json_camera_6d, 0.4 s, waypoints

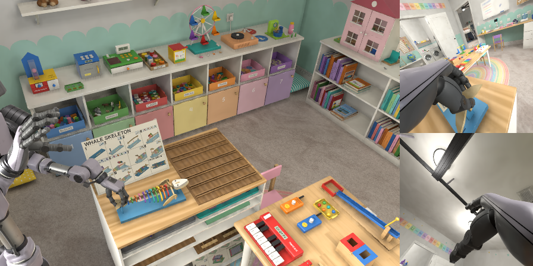R -353 -4 831, 94 -23 25, -1 -75 -66, 96, tips 15 -12 123, 26 105 124, 5 106 125, -16 106 122, -40 102 103. L -390 341 1581, 17 93 33, -96 9 25, 24, tips 15 -26 124, 22 -64 125, 5 -66 125, -12 -43 55, -28 -40 50. Base. Camera 1388, 2 -77 -64
{"right": {"position": [-0.353, -0.004, 0.831], "rotation": [-0.334, -0.616, 0.714, -0.010, -0.755, -0.656], "gripper": 0.096, "thumb": [0.015, -0.012, 0.123], "index": [0.026, 0.105, 0.124], "middle": [0.005, 0.106, 0.125], "ring": [-0.016, 0.106, 0.122], "little": [-0.040, 0.102, 0.103]}, "left": {"position": [-0.390, 0.341, 1.581], "rotation": [-0.198, 0.357, -0.913, -0.965, 0.095, 0.246], "gripper": 0.024, "thumb": [0.015, -0.026, 0.124], "index": [0.022, -0.064, 0.125], "middle": [0.005, -0.066, 0.125], "ring": [-0.012, -0.043, 0.055], "little": [-0.028, -0.040, 0.050]}, "base": [0.000, 0.000, 0.000]}

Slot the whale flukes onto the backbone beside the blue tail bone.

{"right": {"position": [-0.352, -0.004, 0.830], "rotation": [-0.334, -0.615, 0.714, -0.010, -0.755, -0.656], "gripper": 0.096, "thumb": [0.015, -0.012, 0.123], "index": [0.026, 0.105, 0.124], "middle": [0.005, 0.106, 0.125], "ring": [-0.016, 0.106, 0.122], "little": [-0.040, 0.102, 0.103]}, "left": {"position": [-0.388, 0.349, 1.582], "rotation": [-0.177, 0.551, -0.815, -0.983, -0.052, 0.179], "gripper": 0.009, "thumb": [0.017, -0.041, 0.119], "index": [0.021, -0.056, 0.123], "middle": [0.005, -0.060, 0.123], "ring": [-0.012, -0.043, 0.056], "little": [-0.027, -0.040, 0.051]}, "base": [0.000, 0.000, 0.000]}
